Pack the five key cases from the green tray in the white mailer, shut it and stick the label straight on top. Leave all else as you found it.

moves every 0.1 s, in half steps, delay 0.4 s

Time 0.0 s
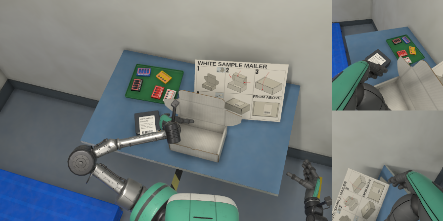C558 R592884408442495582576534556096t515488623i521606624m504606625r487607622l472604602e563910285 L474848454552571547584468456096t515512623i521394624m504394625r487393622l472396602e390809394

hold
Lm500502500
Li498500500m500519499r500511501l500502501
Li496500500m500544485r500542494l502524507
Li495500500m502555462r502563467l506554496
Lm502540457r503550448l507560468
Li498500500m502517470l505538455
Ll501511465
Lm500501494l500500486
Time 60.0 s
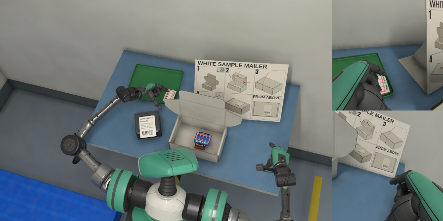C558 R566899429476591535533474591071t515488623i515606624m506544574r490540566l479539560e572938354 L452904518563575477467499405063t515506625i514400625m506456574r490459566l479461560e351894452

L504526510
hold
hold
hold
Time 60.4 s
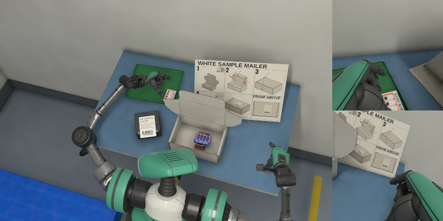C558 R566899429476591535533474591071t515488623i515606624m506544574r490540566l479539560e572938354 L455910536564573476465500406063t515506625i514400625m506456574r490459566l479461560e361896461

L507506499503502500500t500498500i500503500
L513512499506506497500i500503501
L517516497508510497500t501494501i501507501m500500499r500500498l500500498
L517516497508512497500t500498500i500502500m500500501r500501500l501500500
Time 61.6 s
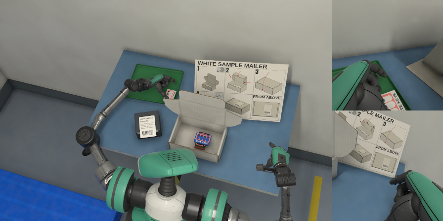C558 R566899429476591534533474591071t515488623i515606624m506544574r490540566l479539560e572938354 L460920537564573477457509410056t515502625i515405626m506456574r490460566l479461560e363902463

L506504517
L504500516
L503494511t495498500
L500486506t495497500
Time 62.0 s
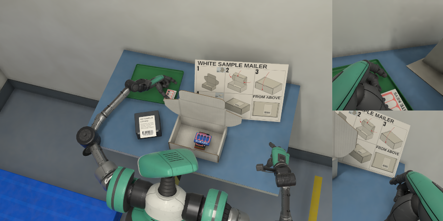C558 R566899429476591534533474591071t515488623i515606624m506544574r490540566l479539560e572938354 L461922538564573476457509410057t517503625i515405626m506456574r490460566l479461560e364902464

L493486496499498501500t496497500
L483490489494494503500t500499501e483484492
L477494483492490503500t502500501
L476494485492488503500
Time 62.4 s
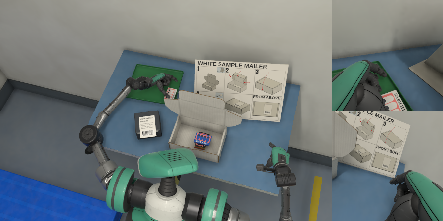C558 R566900429476591534533474591071t515488623i515606624m506544574r490540566l479539560e572938354 L462922541564573476457509410059t517505624i515404625m506457574r490460566l479461560e367903465

L480492486492490503500
L484496487492494503500
L491500492
hold
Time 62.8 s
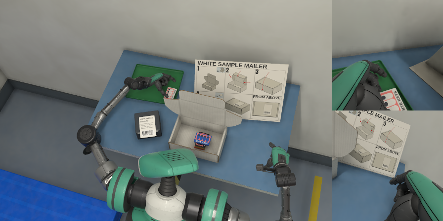C558 R566900429476591534533474591071t515488623i515606624m506544574r490540566l479539560e572939354 L459920540564573476460505408057t513502625i515404625m506457574r490460566l479461560e364900464

L499500499500500500500
L500498500
L501500499
L504514496
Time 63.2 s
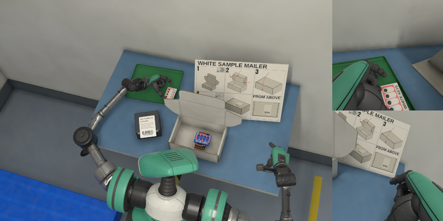C558 R566899429476591534533474591071t515488623i515606624m506544574r490540566l479539560e572939354 L456919537564573476465500406057t514502625i515404625m506457574r490460566l479461560e361899461

L507530493
L510532493
L510526496
L507514499
hold
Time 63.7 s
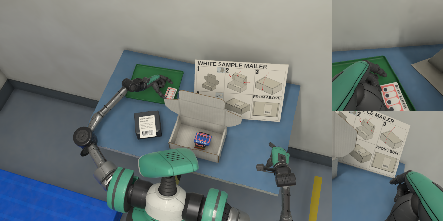C558 R566899429476591534533474591071t515488623i515606624m506544574r490540566l479539560e572939354 L456920537564573476465500406057t514502625i515404625m506457574r490460566l479461560e361899461

Lt499499499
hold
Li500502500
Lt499493500i500508500
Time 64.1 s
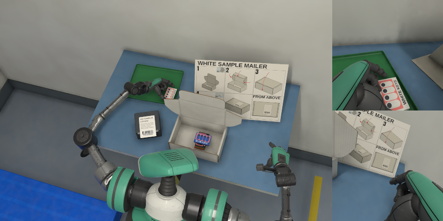C558 R566899429476591534533474591071t515488623i515606624m506544574r490540566l479539560e572939354 L458926536564573476465500406057t516503625i515404625m506457574r490460566l479461560e361901461

Li500511500
Lt499492501i500505500
Lt499497500i499500500
Lt499493500i500504500r500500499
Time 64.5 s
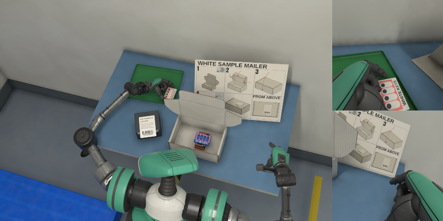C558 R566899429476591534533474591071t515488623i515606624m506544574r490540566l479539560e572939354 L458926536564573476465500406057t516503624i515404625m506457574r490460566l479461560e361901462

L500504500t499489500i500509500m500500497r500500497l500500497
Li500510500l501500497
Lt498489500i500511500m500500497r500500497
Lm500500497r500500497l501499498
Lm500500497l501500498
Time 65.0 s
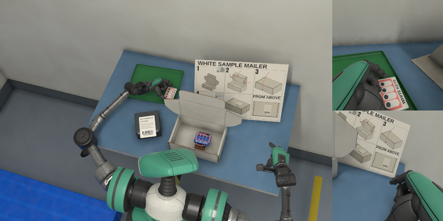C558 R566899429476591534533474591071t515488623i515606624m506544574r490540566l479539560e572939354 L458926536564573476465501406049t516497624i515410625m506456574r490460566l479461559e361901461

Lm500500497r500500497l500500498
L499500499m500500497r500500497l500500498
L499486499
L500470500m500500497r500499497l500499498
L500458500
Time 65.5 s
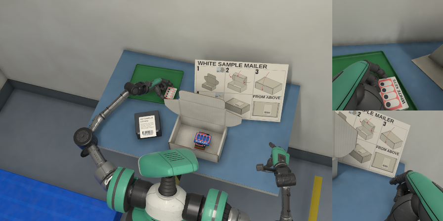C558 R566899429476591534533474591071t515488623i515606624m506544574r490540566l479539560e572939354 L458926536564573476465501406048t517497624i515411625m506456569r490460561l479460555e361901461

L500458497t502490501m500499497l500499498e503480500
L499472499
Lr499499499l500499499
hold
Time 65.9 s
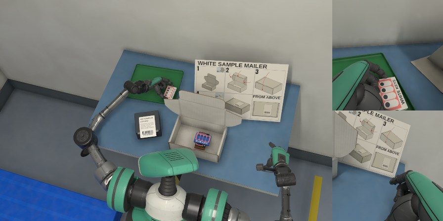C558 R566900429476591534533474591071t515488623i515606624m506544574r490540566l479539560e572939354 L458922536564573476465500406048t515496624i515411625m506456565r490459558l479460553e361901462

hold
L501498499t500489500r500498499
R500492497 L501492499
R500484497e497486500 L500480497e503498497
R499474496e493478499 L499468499503500500500e504494496
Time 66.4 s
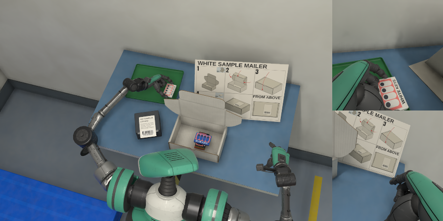C558 R566900429476591534533474591071t515488623i515606624m506544574r490540566l479539560e572939354 L458917536564573476465500406048t516497625i515411625m506455563r490458556l478458551e361898462

R499464496501500499500e490468493 L497460497e507482493
R499462496e490460490 L497460497e510472493
R499454499e493450487 L500452500e511464491
R499446499501500501500e496444487 L500444500e514460491
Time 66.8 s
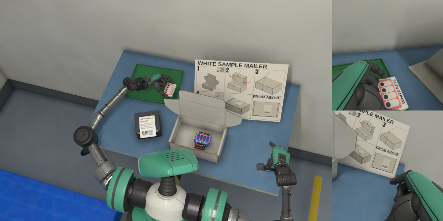C558 R566897429476591534533474591071t515488623i515606624m506544574r490540566l479539560e573937354 L458915536564573476465500406048t516496624i515411625m506455563r490457556l478458551e362898462

R499446499e497444489 L500446497e514462491
R500452500501500499500e494450489 L500452500503498500500e513462490
R500456500e491450489 L500456500e513460490
R500456500e491450489 L500454500e513456490
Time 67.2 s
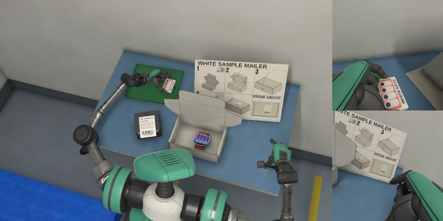C558 R566888429476591535532473591071t515488623i515606624m506544574r490540566l479539560e571929353 L458905535564573477465501406048t516496624i515411625m506455563r490457556l478458551e364892460

R500456497e491450489 L500452500e516456490
R499456499e491450489 L500456500e516456490
R500454500e493448487 L500454500e516454490
R500458500e493450487 L499458501e516454490
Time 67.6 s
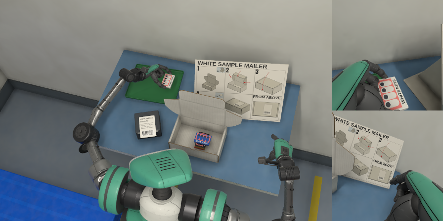C558 R566879429476590536532473591071t515488623i515606624m506544574r490540566l479539560e570917350 L458896535564573478465502406048t516496624i515411625m506455563r490457556l478458551e366884458

R500458500e493452490 L500456500e517456491
R500458500e494452492 L500458500e516456490
R500458500e494452492 L500458500e516456490
R500458500e496452490 L499458501e517458491
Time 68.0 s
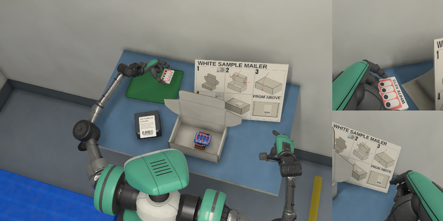C558 R566868428477590536532473591071t515488623i515606624m506544574r490540566l479539560e569906348 L458885535564573478465502406048t516496624i515411625m506455563r490457556l478458551e370875456

R500458500500500500500e497452492 L499456501e517458491
R500460500e497454492 L500458500e517458491
R500460500e496454493 L500462500e517458491
R500458500e496452493 L501458501e518456490
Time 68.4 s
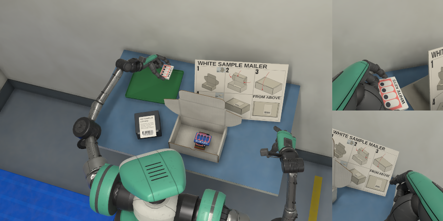C558 R566860428476590536532473591071t515488623i515606624m506544574r490540566l479539560e567897346 L458877535564573478465502406048t516496624i515411625m506455563r490457556l478458551e373865454

R500456500e497450492 L500458500e520456491
R500456500e497450492 L500456500e520456491
R500458500e496450493 L499458501e520454491
R500458500e497450494 L500456503e520452491
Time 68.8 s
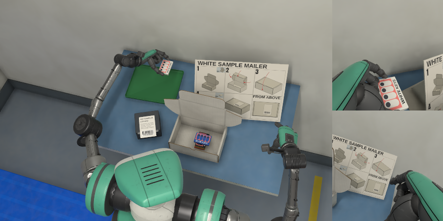C558 R566851429476590535532473591071t515488623i515606624m506544574r490540566l479539560e567887344 L458868536564573478465502406048t516496624i515411625m506455563r490457556l478458551e376857453

R500458500500500500500e497452494 L500458500e518454493
R500458500e499452496 L500460500e518456493
R501456501e499452496 L500458500e520454491
R501456501e499450496 L500458503e521452493
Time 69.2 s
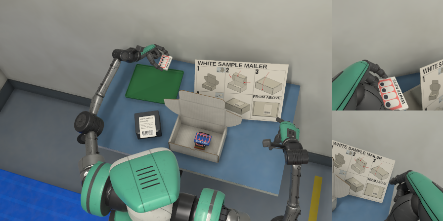C558 R566842429476590535532473591071t515488623i515606624m506544574r490540566l479539560e566877342 L458859536564573477465502406048t516496624i515411625m506455563r490457556l478458551e380848451

R499458501499500501500e499452496 L500456503e521452493
R500462500e497456494 L500462500e521456493
R500468500e493460493 L500468500e518458493
R500476500e494470494 L500476500e517466494
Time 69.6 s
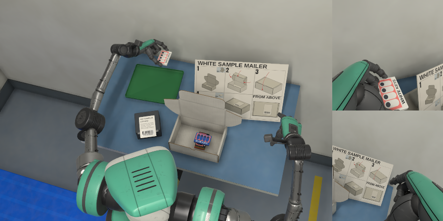C558 R566833429476591535532473591071t515488623i515606624m506544574r490540566l479539560e565867341 L458851536564573477465501406048t516496624i515411625m506455563r490457556l478458551e384838449

R499484501e497480497 L499484501t499490500e514480497
Re500490500 Le511496500
hold
L500496500499500501500
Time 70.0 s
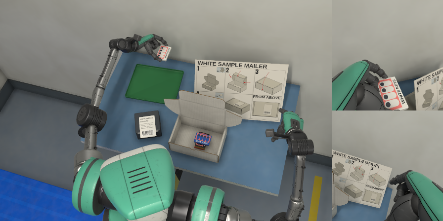C558 R566826429476591534532474591071t515488623i515606624m506544574r490540566l479539560e564857340 L458844536564573477465501406048t516496624i515411625m506455563r490457556l478458551e388829448

L500494500
L501494499500500500500
Rt500501500i500499500
R489500509t500506502i500494502 L497494486
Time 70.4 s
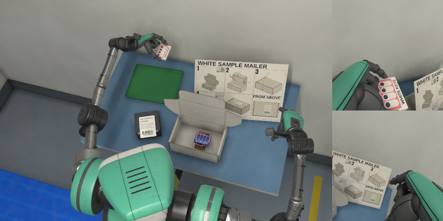C558 R566825430476591534532474591071t515488623i515606624m506544574r490540566l479539560e564855339 L458843536564573477465501406048t515496624i515411625m506455563r490457556l478458551e390827447

R472504523499500499500t500511501i500489501 L496492467
R451508538t500515501i500485501 L496504439
R434510550i500488500 L495520414
R422514558t500510500i500490500 L495536397t502490500
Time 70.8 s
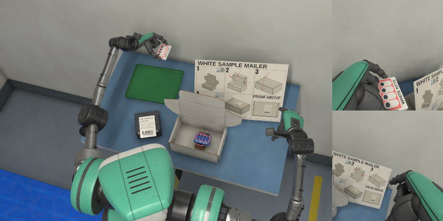C558 R566825429476591535532474591070t515489623i515604624m506544574r490540566l479539560e564855339 L458842536564573477465500406048t515496624i515411625m506455563r490457556l478458551e390826447

R418514562t500512500i500488500 L498540391
R420516564t500512500i500489500e500492551 L501546391497502500500
R420516564t500510500i500489500e493502564 L504548394
R418516565t500509500i500495500 L508550398
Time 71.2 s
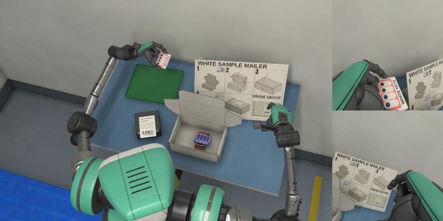C558 R555827438476591534532475591046t515504625i515588626m506544574r490540566l479539560e565853341 L457844523564573478466501406048t515496624i515411625m506455563r490457556l478458551e377836443

R417516564t500508500i500495500 L512554400
R417514564503502500500t500503499i500493499r500500499l500500499 L519556404
R417516564i499499500 L524560408497502500500
R420518564t500504499i500496499 L534564415
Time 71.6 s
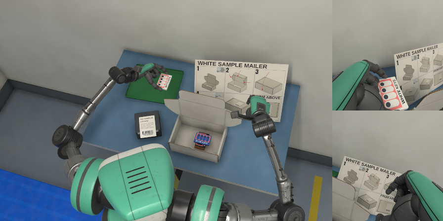C558 R538831451476591534532475591026t515517625i516574626m506543574r490540566l479539560e566850351 L457854501564573478466501406048t516496624i515411625m506455563r490457556l478458551e360844434

R420518564500500500500t501518496i502484496m500500498r500500498l500500499 L542568423
R424520560t500501501i500499500m500501500r500500501l500500501 L552572436
R428526555m500500501r500500501l500500501 L561576447
R449532540 L568578460
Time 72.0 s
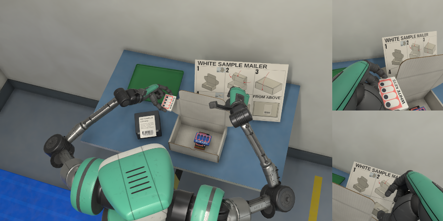C558 R521834465476591534533474591019t515522624i515570625m506543574r490540566l479539559e560852368 L461865481564573477466501406048t516496624i515411625m506455563r490457556l478458551e352849425

R475534520t500497500 L572578473
R494524506 L575578481t499490500
L578578487501500499500
R501500499 L572580493
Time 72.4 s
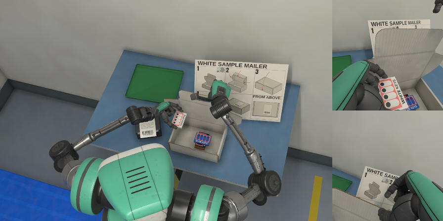C558 R506839477476591534533475591014t515526624i516567625m506544574r490540566l479539560e551854382 L473881469564573477465500406048t516496624i515411625m506455563r490457556l478458551e354857422

L561580498
L541570501
L521554501
L507540501
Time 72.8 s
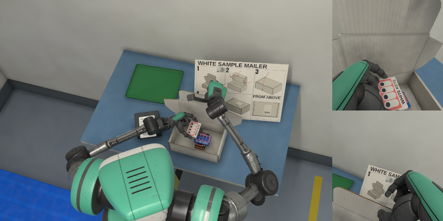C558 R504843478476591534533474591016t515524624i516569625m506543575r490540566l479539560e549856382 L488897465565573476465501406048t515496624i515411625m506455563r490457556l478458551e367868421

L501532501
L499522501
hold
hold
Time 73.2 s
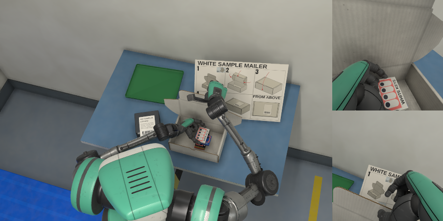C558 R504844478476591534533474591016t515524624i515569625m506543575r490540566l479539560e549856382 L496910464564573476465501406048t515496624i515411625m506455563r490457556l478458551e377874419

hold
R501522499t500503500i500497500 L500508500
R504542496t500504500i500496500 L500516500
R501554493504500499500t500504500i500496500 L500514500
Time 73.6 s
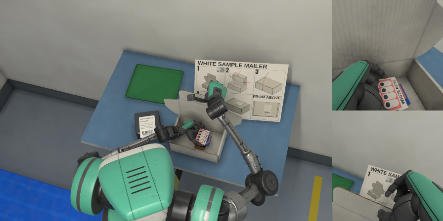C558 R504843478476591534533474591016t515524624i515569625m506543575r490540566l479539560e549856382 L496915464564573476465501406048t515496624i515411625m506455563r490457556l478458551e378875417

R500546492510500496500t500504500i500496500
R497532489514500494500t500501500i500499500
R497514489518500493500t501509498i501491497m500500499r500500499l500500499
R496506487521500493500t502522493i503478492m500500497r500500497l501500497
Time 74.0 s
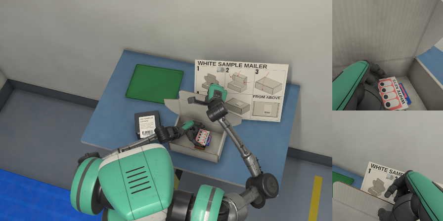C558 R505849478477591535533474591012t515527624i516566625m506543575r490540566l479539560e549858380 L496916464565573477465501406048t516497624i515411625m506455563r490457556l478458551e379876417

R494508486523500491500t503532486i505468485m500500497
R494508486523500491500m500500497r500500497l501501497
R496510487521500493500t501515493i503482491m500500497r500500497
R494510489521500493500t500507498i501489496m500500497l500500498
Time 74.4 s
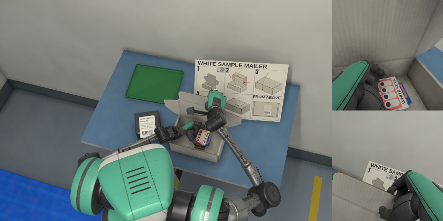C558 R504854476481587545531462587003t516534623i516561624m506543574r490540565l478539559e550862373 L496916464565573477465501406048t516497624i515411625m506455563r490457556l478458551e379875417

R494512489521500493500t499499501i499497499m500500497r500500497l500500498
R493514490521500493500t498495502i498500500m500500497l500500498
R494516492521500493500t498493502i499501500m500500497r500501497l500501498e498514462
R496516490521500493500t498494502i499501501m500501498r500501498
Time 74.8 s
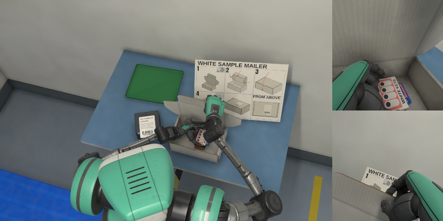C558 R504855473486580558529447580000t518542621i519555623m506543569r490540562l479540556e551866365 L496916464565573477465501406048t516497624i515411625m506455563r490457556l478458551e379875417

R496518490521500493500t499497501m500501500r500501500l501500500
R496520493521500493500t500498501i500503501m500500503r500500502l500499502
R497522494521500496500t500496501i499505501m500499506r500499505l500499504 L500504500
R497524494521500496500r500499505
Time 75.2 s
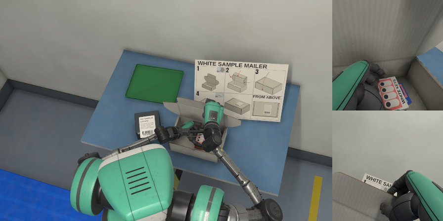C558 R503855471490570570525433570000t516537623i516556624m506544566r490541559l478541553e551869358 L496916464565573477465501406048t516497624i515411625m506455563r490457556l478458551e379875417

R499526496520500494500r500499505
R497526497520500494500m500500502r500499505l500500502
R499528499521498496500m500500502r500498504
R499528499521498496500m500500502
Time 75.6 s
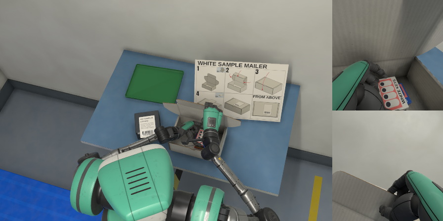C558 R502856469494560580521423560003t515534624i516560625m506544568r490542562l478540555e549873350 L496916464565573477465501406048t516496624i515411625m506455563r490457556l478458551e379875417

R499530499521500496500i501493498m500500502r500499501l501500501e455530466
R499532501520500497500i501491498e453528470
R500534503518498496500i501490498e455524475
R500532503520498494500i501489498r501499499e469516483
